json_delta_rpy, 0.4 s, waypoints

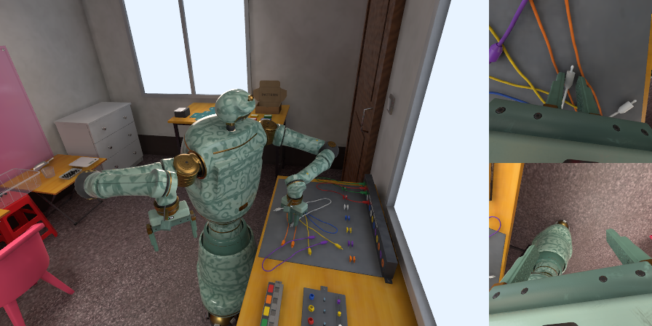R 298 -427 259, 0 1 -100, -36 -93 -1, 110. L 370 107 19, -1 0 -100, -100 0 1, 20. Base. Camera 903 -694 860, -63 61 -48, 71 70 -5

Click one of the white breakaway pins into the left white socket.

{"right": {"position": {"x": 0.4, "y": -0.1, "z": -0.3}}, "left": {"position": {"x": -0.6, "y": 0.5, "z": -2.3}, "rotation": {"roll": 0.4, "pitch": -0.3, "yaw": 0.0}, "grip": 0.00}}
